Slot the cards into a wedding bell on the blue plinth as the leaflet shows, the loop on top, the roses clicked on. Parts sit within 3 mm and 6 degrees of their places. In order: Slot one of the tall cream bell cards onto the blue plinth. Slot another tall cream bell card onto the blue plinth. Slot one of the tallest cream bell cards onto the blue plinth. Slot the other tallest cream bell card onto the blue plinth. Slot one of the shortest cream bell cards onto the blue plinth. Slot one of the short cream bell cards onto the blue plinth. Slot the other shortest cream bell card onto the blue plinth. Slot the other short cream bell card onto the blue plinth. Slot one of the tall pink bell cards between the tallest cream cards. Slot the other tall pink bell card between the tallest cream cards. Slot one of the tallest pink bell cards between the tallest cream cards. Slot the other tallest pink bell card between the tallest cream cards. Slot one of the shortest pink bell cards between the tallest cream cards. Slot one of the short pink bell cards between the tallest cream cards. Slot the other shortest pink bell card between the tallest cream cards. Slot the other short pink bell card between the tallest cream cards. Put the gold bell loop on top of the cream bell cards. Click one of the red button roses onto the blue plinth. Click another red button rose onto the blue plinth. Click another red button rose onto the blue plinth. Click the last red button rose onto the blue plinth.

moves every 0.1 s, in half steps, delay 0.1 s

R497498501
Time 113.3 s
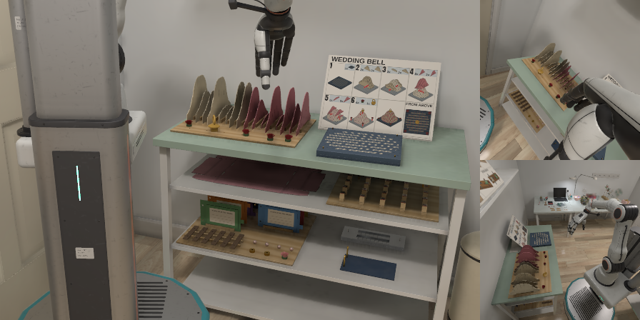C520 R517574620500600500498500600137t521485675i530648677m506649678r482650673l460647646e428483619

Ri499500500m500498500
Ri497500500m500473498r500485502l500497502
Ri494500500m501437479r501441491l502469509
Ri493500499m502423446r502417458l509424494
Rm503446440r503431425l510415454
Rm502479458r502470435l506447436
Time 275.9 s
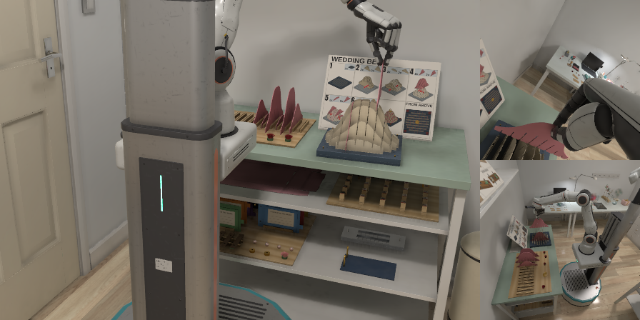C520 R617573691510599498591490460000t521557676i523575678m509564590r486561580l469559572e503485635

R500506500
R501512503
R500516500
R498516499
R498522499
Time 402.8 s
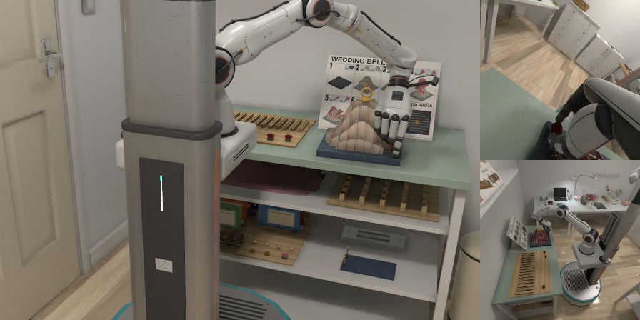C520 R627638659500600498468498405012t521544676i522590678m509563594r486559584l469558576e550531650

Rt502507499i501493498
R498502499t502513497i501487496
R498506499t503520495i503481494m500500499r500501498l500500499
R498508499t502520494m500501497r500501497l500501498
R498510499i503481494m500501496r500501497l500501497
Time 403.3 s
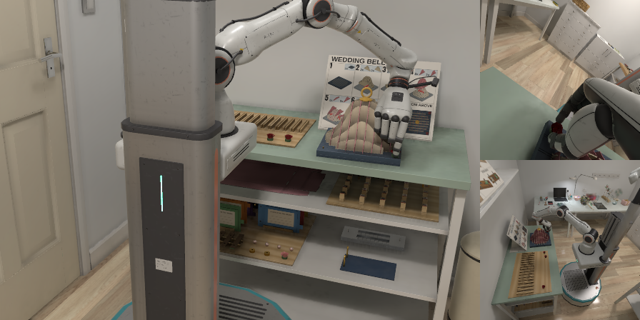C520 R627638659500600498468498405011t522545677i522590678m510563593r486559582l469558575e550532650

Rr500501497
Rr500502498
hold
hold
R497502497t502514496i502485496m500500499l501501499
R497496497t502510497i502489497
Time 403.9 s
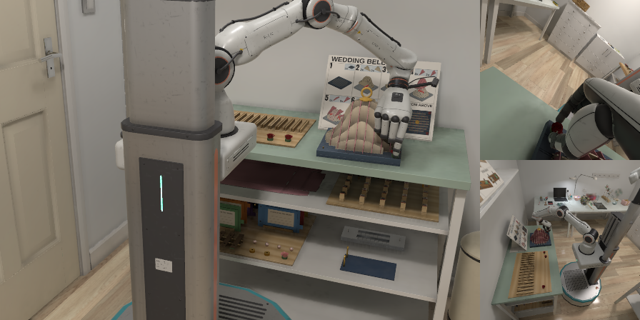C520 R627639659500600498468498405011t521545676i522590678m510564590r486561580l469559573e550532650

R499492497t501508498i501492498
R498488499t501507499i501494499
Rt501505499i501495499m499500501r500499501l500499501
Rt500503499i500497499m499499503r500499502l501499502
Ri500499500m500499505r500498503l501498503
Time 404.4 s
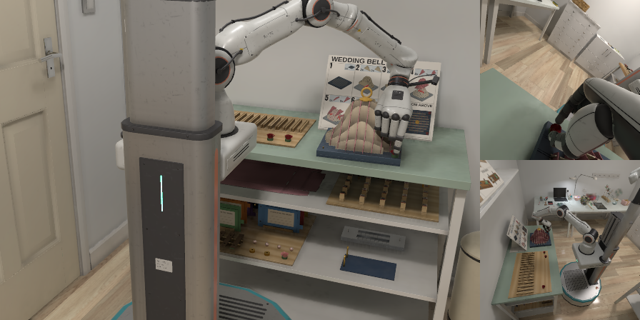C520 R627637659500600498468498405007t522547676i522587677m509563590r486560581l469559573e550531650

Rm500499506r500499504l501498504
R498494499i500499500m500500503l500499502
R496478499t500500501i500500499m500500499r500501499l500501499
R492458499t500499500m500500497l500501498
R464450503t500493500i499507500m500500502r500499502l501500502
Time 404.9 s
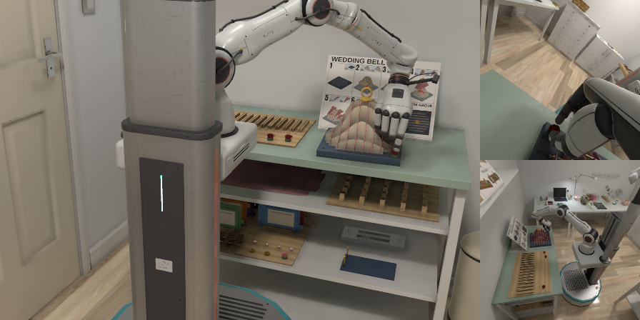C520 R627633659500600498468498405006t522547676i522587677m509562593r486560583l469558575e549528649

R431454507t500491500i499508501m499501505r500497505l501498505
R403470511m500500506r500499504l500499505
R387488514i500503501m500501505r500500503l500500504
R379500517m500500503r500500503l500500502
R378504521m500500503l501500502
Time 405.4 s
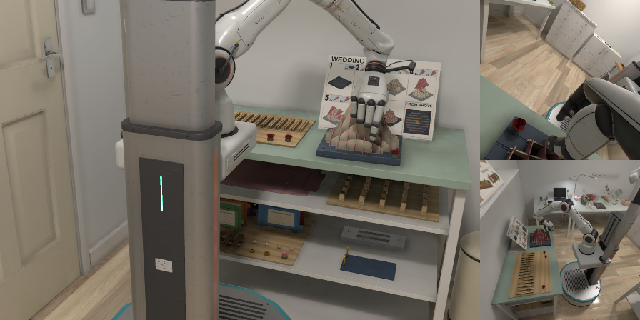C520 R605627662501600498469499405020t522538676i522596678m509563599r486558588l469557581e537512648

R379504530m500500503r499500503l501500502
R383504540m500500503r499500503
R391504554m499500503r500500503l500499502
R396506567r500499502
R405506579m500500502
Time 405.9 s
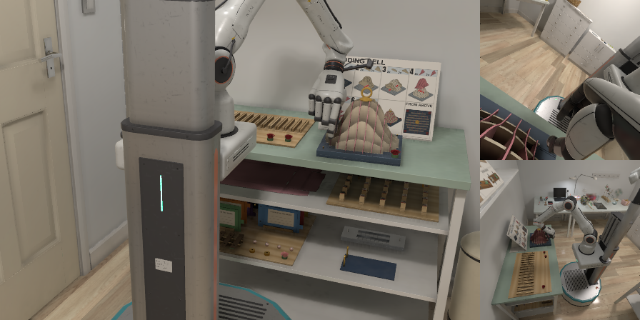C520 R574628673501600498468498405020t522538676i522596678m509562604r486558593l469556584e522501651

R414506587
R424506589500500504500
R432506587500500504500l501500500
R443506574
R452510563
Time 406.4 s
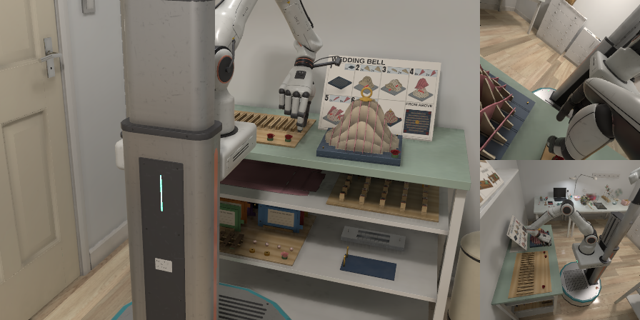C520 R551630698500600496468496405020t522538676i522596678m509562605r486557593l470556584e512504665

R461516549
R471518536
R484512519
hold
R500500500
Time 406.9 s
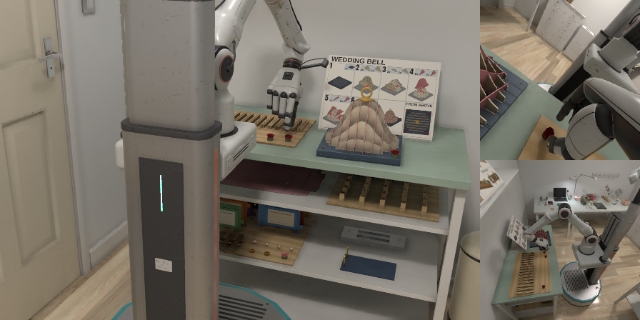C520 R544633706499600497468497405020t522538676i522596678m509562605r486557593l470556584e510508670

hold
hold
R501498498500500500500
R499506497
R499524497
R499532497
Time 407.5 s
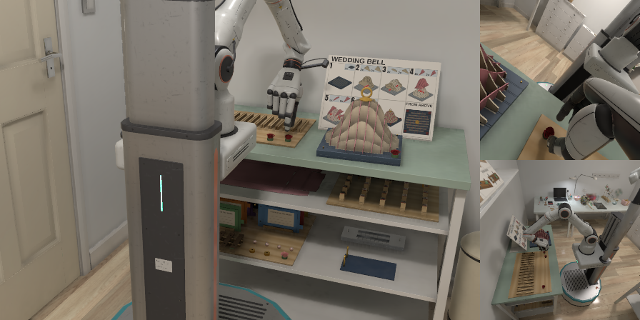C520 R545634706499600497468497405020t522538676i522596678m509562605r486557593l470556584e511508670

R498528499
R498522499
R499520497
R499514497500500500500
hold
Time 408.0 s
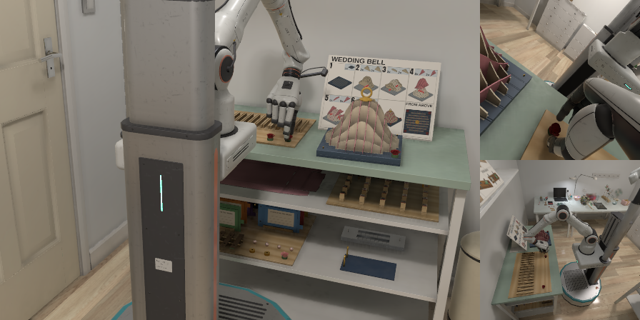C520 R544642706499600497468497405020t522538676i522596678m509562605r486557593l470556584e512512673

hold
R501498498
hold
hold
hold
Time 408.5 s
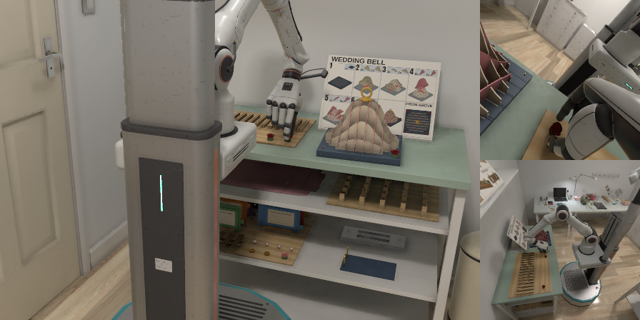C520 R544643706499600497468496405020t522538676i522596678m509562605r486557593l470556584e512512673

R501500498
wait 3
Rt500504500i500495500
hold
Ri500495500
Rt500503501i500495500
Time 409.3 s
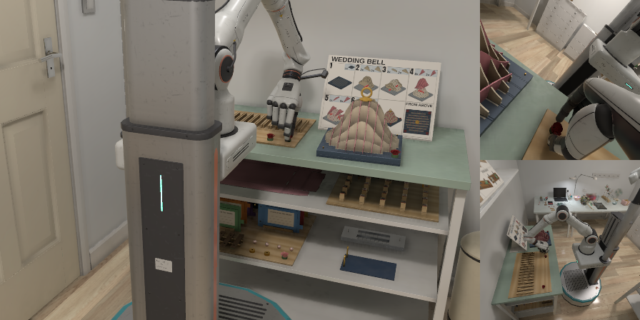C520 R545643706499600497468496405015t522541676i522591678m509562605r486557593l470556584e512513673

Ri500498500
Rt500501500i500497499
Rt500503498i500495498m500500496r500501497l500500497
Rr500500496l501500496
R509490488t500507498i500494499m500500495r500500496
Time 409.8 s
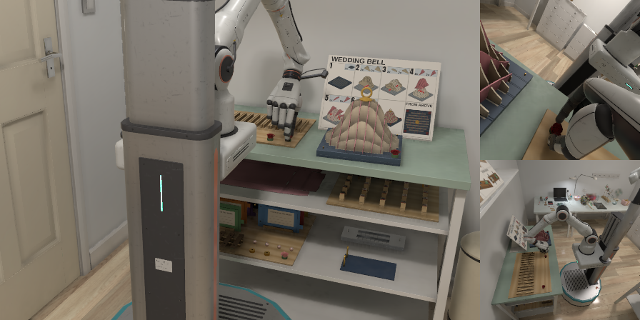C520 R545643706499600497468496405014t522541676i522589678m509562602r486557591l470556582e512513673

R524476473t500507499m500500495r500500496l501501496
R540468453500498500500r500501496
R555472438500496500500t500506499m500500496r500501496l500501497
R564478430500490500500
R564480429498484499500m500500497r500502498l500501498
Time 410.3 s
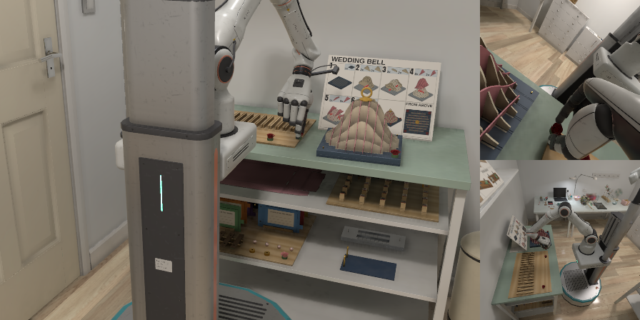C520 R555637695499600497471497404013t521542677i522589678m509563596r486558586l470557577e515508667

R558480435497480497500
R550484444497480497500
R542490452497480497500
R535496460497480497500
R524502471497484497500
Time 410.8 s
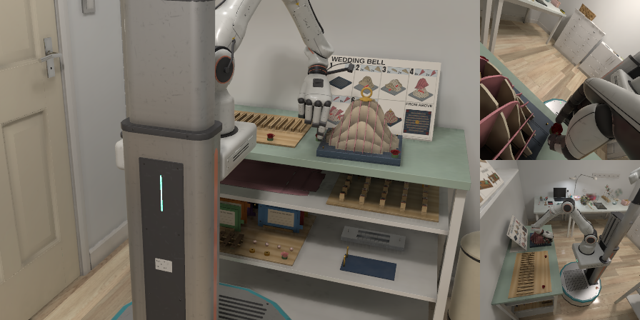C520 R570633678500600497490497401013t521542677i522589678m509563594r486559584l469558576e517501657

R513508484
R505510493
R501508496
R501504498
hold
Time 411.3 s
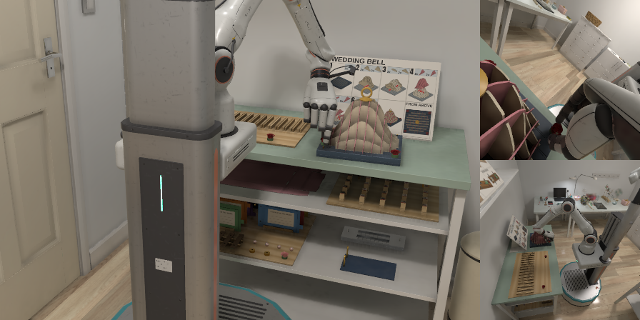C520 R572636676502600496493496400013t521542677i522589678m509563594r486559584l469558576e518502657

hold
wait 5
R497504497
R495510496
R495510496
R497508497
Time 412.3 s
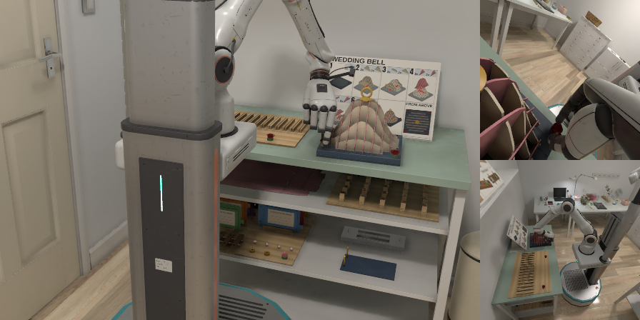C520 R572637676502600495493496400013t521542677i522589678m509563594r486559584l469558576e519502657

hold
hold
R500498500
hold
R498500499t500508498i501492498
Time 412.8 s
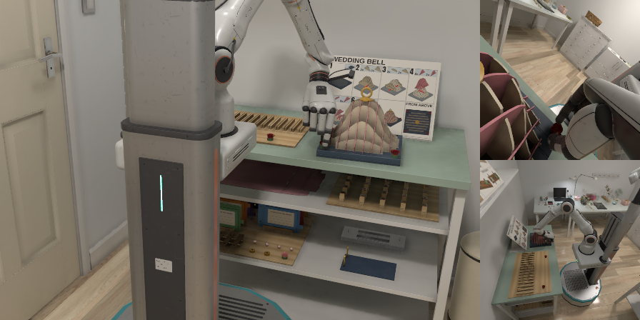C520 R572638676502600495493496400013t521542677i522589678m509563594r486559584l469558576e519503658

R499504497t501514496i502486496
R499506497t502521494i504480494m500500498r499500498l500500499
R498508499m500501497r499501497l500501498
R498512499m500501496r500501497l500501497
Rr500501497
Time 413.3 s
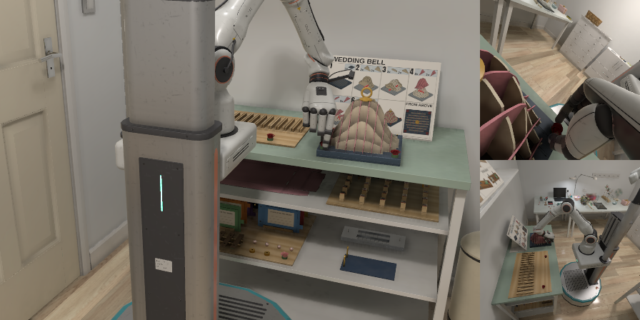C520 R572639676502600495493496400012t521543676i523588678m510563592r485560582l469559574e519504658

Rr500501498
hold
hold
R499496497t502516496i501484495m500500499
R499490497t501511497i500488496l500501499
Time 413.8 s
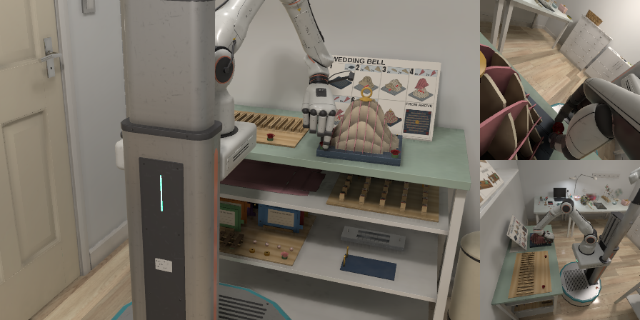C520 R572640676502600496493496400011t521544676i523587678m510564590r486561580l469559573e519504658

R499486497t501509498i500491497
R499482497t501507498i500493498
Rt502506499i501495499m500500501l501499501
Rt501505499i500496499m499500502r500500501l501499502
Rt501505499i500497499m499499504r500499503l501499503
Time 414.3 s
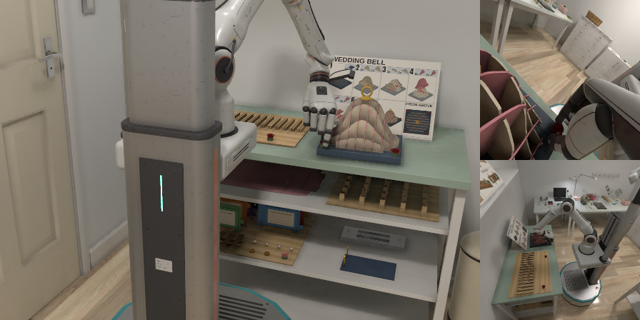C520 R572638676502600496493496400013t522542677i522588678m510564589r486561580l469559572e519503658

Rt500504499i500497499m500499505r500498504l501499503
R498500499t499502500m500499505r500498504l501498504
R498496499t499501500i500499500m500500503r500499502l501499502
R496480500500498500500t500501500m500500498r500501499l500501499
R490466505500494500500t500499500i500501500r500501497l500501498
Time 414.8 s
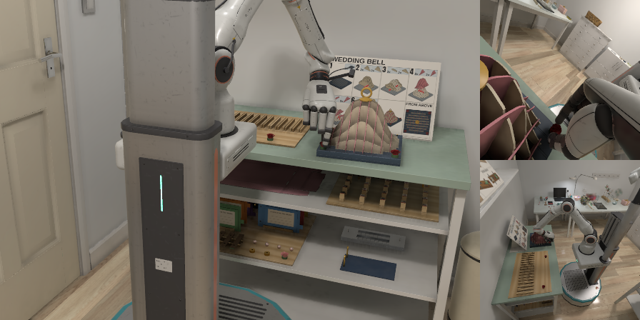C520 R572637676502600495494496400009t522544676i522587678m509562595r486559585l469557577e519503657

R474468516500482500500t500494500i499506500m500500502r500500501l500500501
R457478533500470500500t499493500i499509500m499499507r500498506l500500504
R437488546500456500500l501498507
R422494557499446502500m500501505r500499507
R413498563499440502500m500500503r500500503l501498504
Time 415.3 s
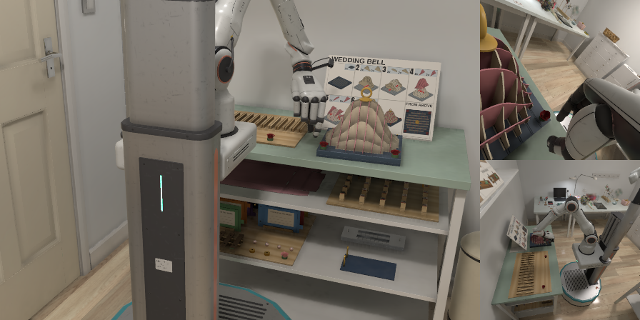C520 R558631686503600496527495404020t521538676i521595678m509562600r486557590l470556582e505495657

R410498566501438503500m500500503r500500503l500500502
R411498564501438503500m500500503r500500502l500500502
R420498557501444503500m500500503
R431500550501452503500
R443504540501460503500
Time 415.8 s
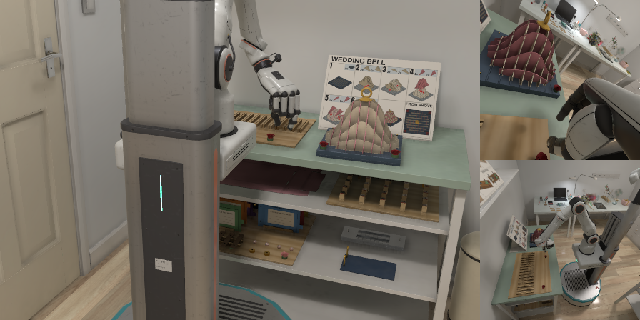C520 R536631703504600497573495432020t521537676i521596678m509561604r486557593l469556585e489491657

R458512531503470503500m500501501
R473516520503480503500
R488510508
R497502501502498501500
hold
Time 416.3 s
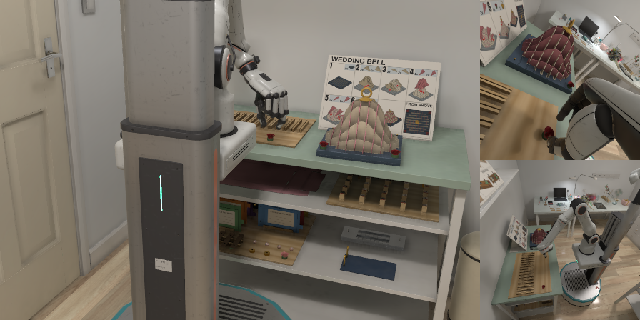C520 R529634708503600498583496445021t521537676i521596678m509562605r486557593l469556585e486492658

hold
hold
R501502498
R501514498
R499528497
R499530497
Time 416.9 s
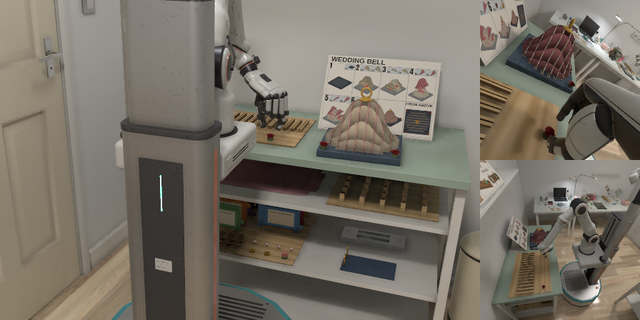C520 R529636708503600498583497445021t521537676i521596678m509562605r486557593l469556585e486493660

R499524497
R501520498
R501518498
hold
R501502498
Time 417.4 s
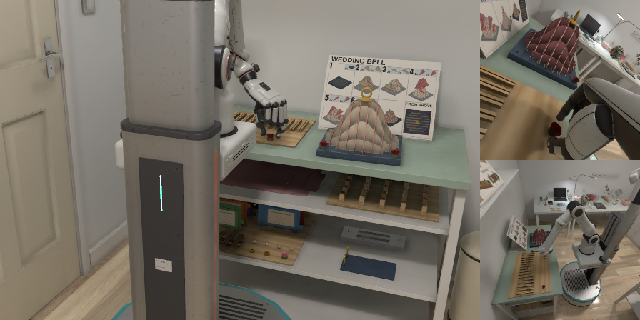C520 R529643708503600498583497445021t521537676i521596678m509562605r486557593l469556585e487496664

hold
hold
Rt500504500i500495500
hold
Ri500495500
Rt500503500i500495500
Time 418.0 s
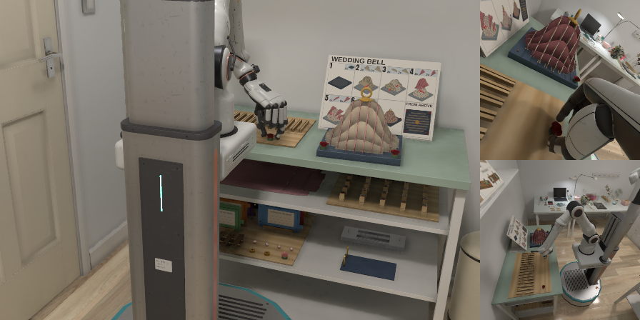C520 R529643708503600498583497445015t521541676i522592678m509562605r486557593l469556585e487496664

Rt500503500i500495500
Rt500499500i500499500
Rt500502499i500496498m500500499r500500499l501500499
Rt500504499i501495498m500499495r500500496l501500496
R511492504500498500500t501506499
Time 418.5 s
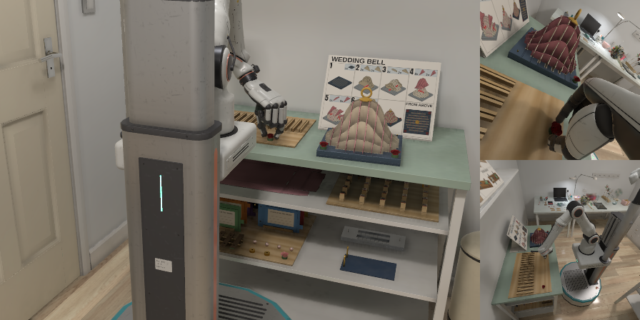C520 R529643708503600498583497445014t521541676i522589678m509562605r486557593l470556584e487496664

R534478513500492500500m500500495r500500496l501500496
R558472521500486500500m500500495r500500496l500501496
R577476528501482498500t500505499r500500496
R588482532501480498500m500500496r499501497l500501497
R595484537501480498500
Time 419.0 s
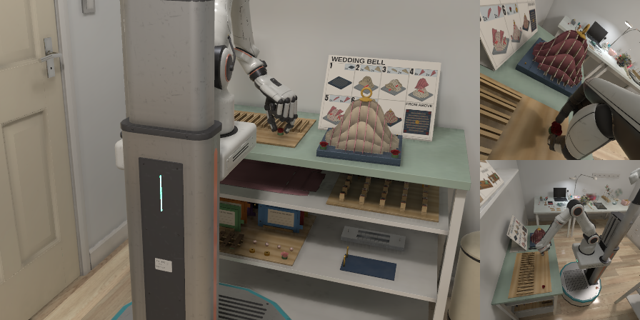C520 R540638712503600498588497453012t522542676i522589678m510562597r486557586l470557578e491495662

R601486539501484496500m500501498r499502498l500501499
R602484540503486497500
R597484538503490497500
R594484535501494496500
R581488530501496496500
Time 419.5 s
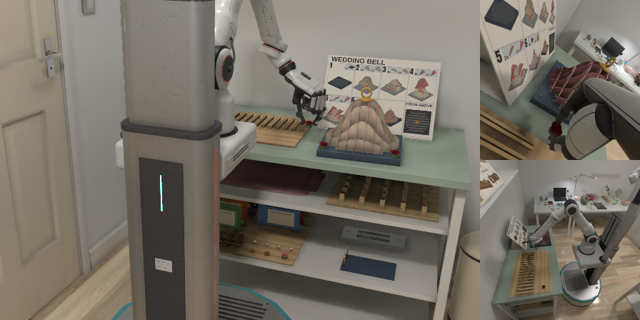C520 R567634723503600499594497466013t521542676i522589678m510563594r485559584l469558576e501499663

R569492527
R558496523
R548498519
R536502512
R520508508
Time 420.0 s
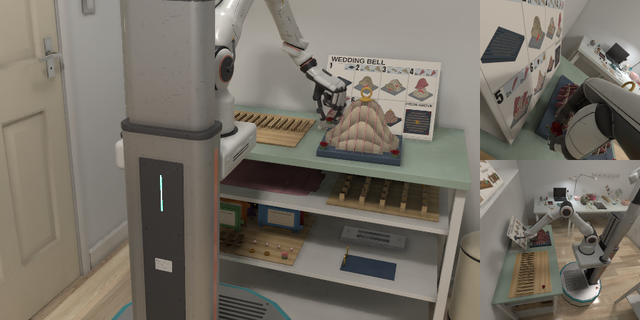C520 R586633731504600499595496468013t521542676i522589678m510563594r485559584l469558576e511506668

R507510503501498498500
R503508499
R503502499
R500500500
hold
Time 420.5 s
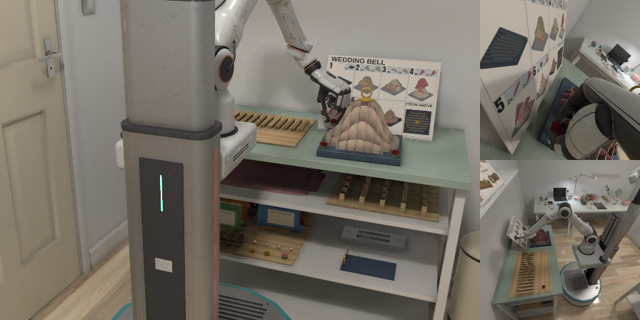C520 R589635732504600499595496468013t521542676i522589678m510563594r485559584l469558576e512507669

hold
hold
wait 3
R500502496
R498506493
R498508495
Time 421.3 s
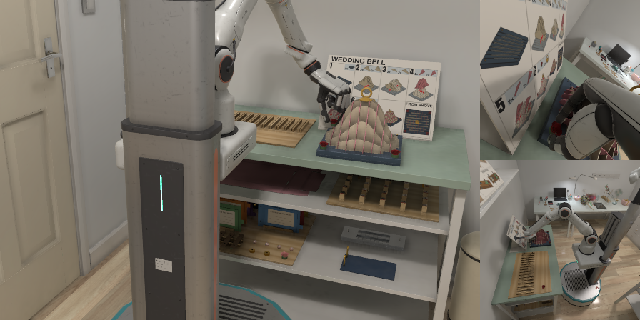C520 R589635732505600499595495469013t521542676i522589678m510563594r485559584l469558576e512508669

R497506497
R497506497
R499506497
hold
hold
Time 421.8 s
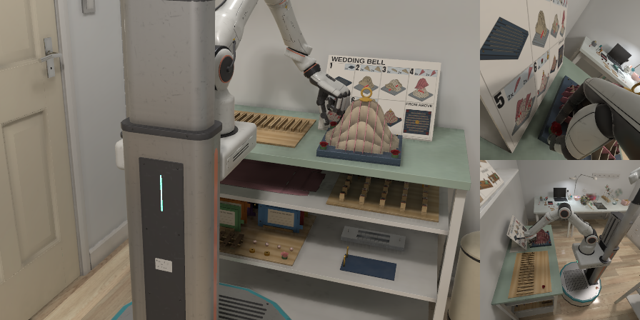C520 R588638731505600499595496469013t521542676i522589678m510563594r485559584l469558576e512508669

hold
R499504497t502510498i501492499
R499508497t503517495i502486496l501500499
R499510497t503520494i503482494m499501498r500501498l501500498
R499508497t502520494i503481494m500501497r500501497l500501497
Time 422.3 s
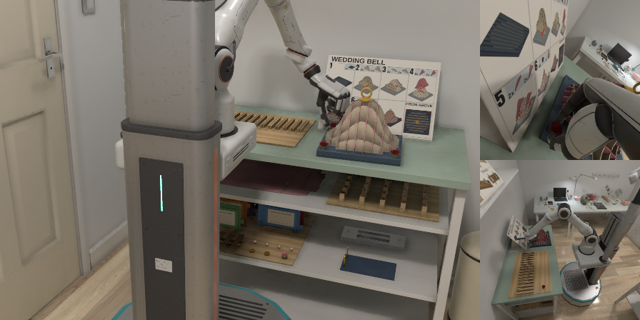C520 R588638731505600500595496468011t522543676i522589678m510563594r485559584l469558576e512509670

R499508497m500501496r500501497
Rr500501497
Rt502519495
R501506498
Rt501516496i502484496m500500499r500501499l501500499
R501502498t501512497i501488497
R499496497t501509498i501491498
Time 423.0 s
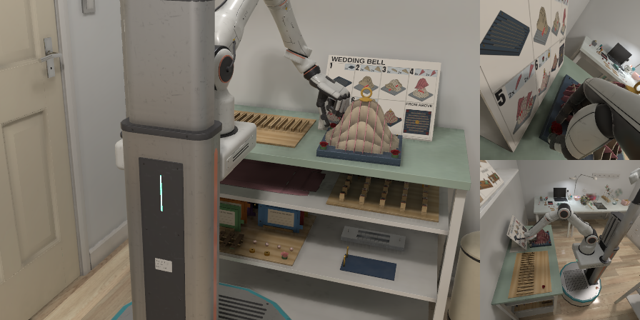C520 R588639731505600500595496468012t522543676i522588678m510564589r486561579l469559572e512509670

R499492497t501507498i501493498
R499488497t501506499i501495499m500500501r499500500l500500501
Rt500505499i500496499m500500502r500500502l501500502
Rt500503499i500497499m499499504r500499503l501499503
Ri500499500m499499505r500499504l501499503
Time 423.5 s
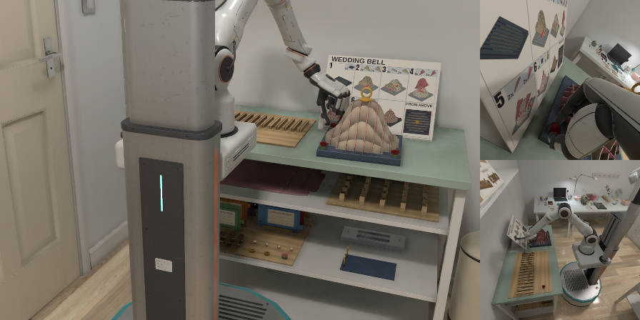C520 R588637731505600500595495469008t522545676i522586678m510564590r486561581l469559573e512508669

R501498498t499500500m500499505r500498504l501498503
R501494498m500500503r500499502l501499502
R496478499t500501500i500500499m500500499r500500499l500500499
R487462501500498500500t501500500i500501500m500500497r500501498
R455458504500494500500t500494500i499508500m500500502r500500502l500500502
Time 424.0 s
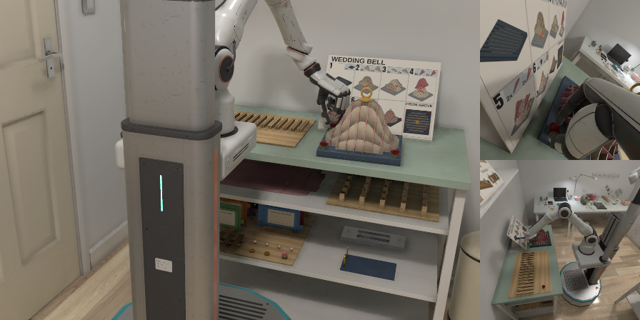C520 R588634731505600500595496469007t522545676i522585677m509562594r486559584l469557576e510506667

R424468507500488500500t500493501i499509501m500498505r500498506l501498504
R399482510500484500500t499494501m500497506r500498507l501497504
R388492512500482500500m500498505r500499506l501498504
R380500511499482502500t500498500i500501500m500500503r500500503
R378502510499482502500t500499500m500500503r500500503l501500503
